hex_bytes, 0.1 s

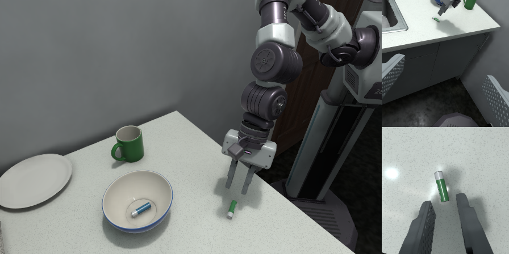R 112 477 363, -19 93 -30, -92 -6 40, 28. L 645 250 417, -87 49 -2, -3 -1 100, 104. Camera 536, 0 62 79, 100 -1 0

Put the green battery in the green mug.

7F77E5875800800800BA97FE8017FC800800800000
